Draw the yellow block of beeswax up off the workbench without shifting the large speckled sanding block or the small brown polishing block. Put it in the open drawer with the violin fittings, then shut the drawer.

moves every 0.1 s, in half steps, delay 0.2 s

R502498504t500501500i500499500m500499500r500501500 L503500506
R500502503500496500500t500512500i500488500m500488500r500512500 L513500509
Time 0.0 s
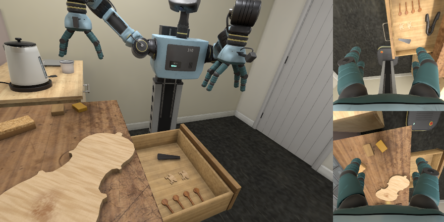C527 R421537413500600500597500526112t519434631i519566631m481566631r481434631e413492489 L553545388500600500403500474112t519566631i519434631m481434631r481566631e573510459

R500506503500488500500 L532500518
R497512503500478500500t500511499i500489499m500489499r500511499 L560498532
R497518503500468500500t500500499i500499500m500499500r500501500 L589498548
R496524504499460501500t500510501i500485501m500485501r500515501 L608498557
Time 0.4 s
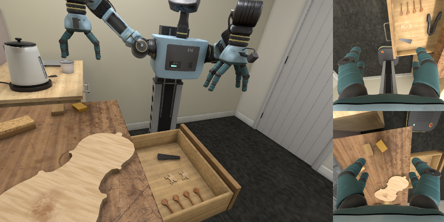C527 R420538413500600500595500532092t519446631i519554631m481554631r481446631e413493489 L557545390501600500403501474112t519566631i519434631m481434631r481566631e582506461

R494526503499456501500t500503500i500496500m500496500r500504500 L615498561
R492528503499454501500t500512501i500483501m500483501r500517501 L616500559
R490528502500454500500t500501499i500500499m500500499r500500499 L616500559e596486560
R493528502500454500500t500497500i500504499m500504499r500496499 L618500558e587492562
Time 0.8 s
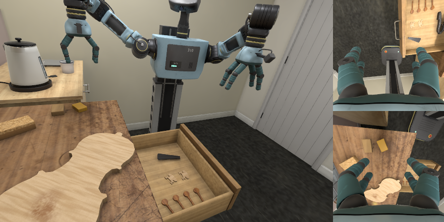C527 R419543413500600500584500555076t519453632i519545632m481545632r481455632e409497489 L577545399500600499403500474112t519566631i519434631m481434631r481566631e605500470

R493528502500456500500 L618500558e578498563
R494528503500456500500t500497500 L602500552e564504555
R493528505500456500500 L581500541
R492528503499454501500 L551500527
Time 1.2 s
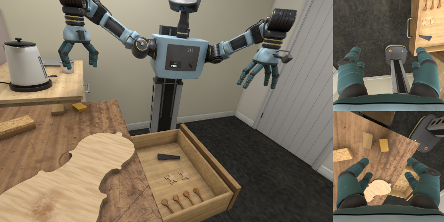C527 R418549413500600500563499578082t519451631i519548631m481548631r481452631e407501489 L598545409500600499403499474112t519566631i519434631m481434631r481566631e620499481

R490528502499454501500i500501500m500501500r500499500
R492528500500454500500 L509498505
R493528502500456500500
R494528503500456500500
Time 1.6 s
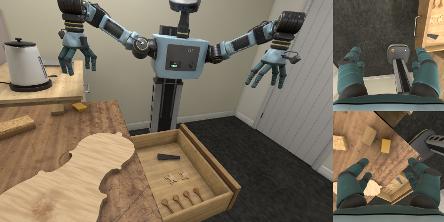C527 R416553413500600500542500591082t519451631i519549631m481549631r481451631e405505489 L603545411500600500403500474112t519566631i519434631m481434631r481566631e624500485

R493528505499456501500
R493528505499456501500
R492528503500456500500
R493528502500454500500
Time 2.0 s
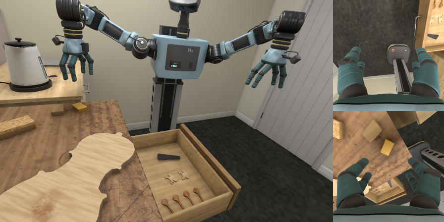C527 R415558413500600500516500599082t519451631i519549631m481549631r481451631e403508489 L603545411500600500403500474112t519566631i519434631m481434631r481566631e624499485

R493528502500454500500
R494528503499454501500
R494526503499456501500
R494528503500456500500
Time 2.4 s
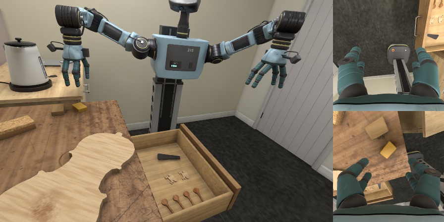C527 R413564413500600500488500599082t519451631i519549631m481549631r481451631e402510489 L603545411500600500403500474112t519566631i519434631m481434631r481566631e624499485

R494528503500456500500
R494530503500456500500
R496530502499456501500
R494530503499454501500
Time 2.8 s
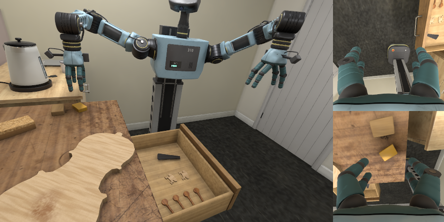C527 R412569413500600500461500592082t519451631i519549631m481549631r481451631e401512489 L603545411500600500403500474112t519566631i519434631m481434631r481566631e624499485

R496530502500454500500
R497530503500456500500
R497532503500456500500
R499528501499462501500
